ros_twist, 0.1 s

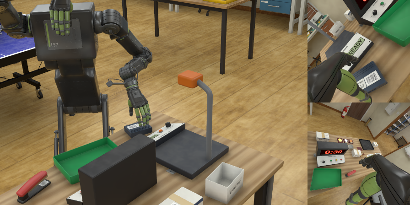R 418 85 1310, 0 0 -100, 100 0 0, 96, tips 15 -12 123, 21 106 124, 4 106 125, -13 107 122, -28 104 102. L 273 319 820, 1 0 -100, -91 -42 -1, 96, tips 15 12 123, 21 -106 124, 4 -106 125, -13 -107 122, -28 -104 102. Camera 1976 364 1748, -90 2 -45, 4 100 -4

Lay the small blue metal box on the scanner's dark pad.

right_twist: {linear: {x: 0.000, y: 0.000, z: 0.000}, angular: {x: 0.00, y: 0.00, z: 0.00}}
right_gripper: {position: 0.096}
right_thumb: {thumb_x: 0.000, thumb_y: 0.000, thumb_z: 0.000}
right_index: {index_x: 0.000, index_y: 0.000, index_z: 0.000}
right_middle: {middle_x: 0.000, middle_y: 0.000, middle_z: 0.000}
right_ring: {ring_x: 0.000, ring_y: 0.000, ring_z: 0.000}
right_little: {little_x: 0.000, little_y: 0.000, little_z: 0.000}
left_twist: {linear: {x: 0.004, y: 0.002, z: -0.102}, angular: {x: -0.04, y: -0.02, z: 0.04}}
left_gripper: {position: 0.090}
left_thumb: {thumb_x: 0.000, thumb_y: 0.000, thumb_z: 0.000}
left_index: {index_x: 0.000, index_y: 0.000, index_z: 0.000}
left_middle: {middle_x: 0.000, middle_y: 0.000, middle_z: 0.000}
left_ring: {ring_x: 0.000, ring_y: 0.000, ring_z: 0.000}
left_little: {little_x: 0.000, little_y: 0.000, little_z: 0.000}
